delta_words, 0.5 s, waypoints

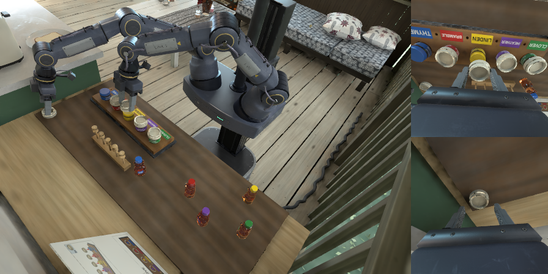R -546 739 726, -25 95 -17, 56 0 -83, 68. L -220 674 712, -13 98 -16, 75 -1 -66, 50. Base. Camera 1577, 10 75 65, 99 -13 0

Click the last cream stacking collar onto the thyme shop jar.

R left 1 down 2 near 1 tipaway 0 L left 1 down 18 away 8 tipaway 0 close 12 B500500500
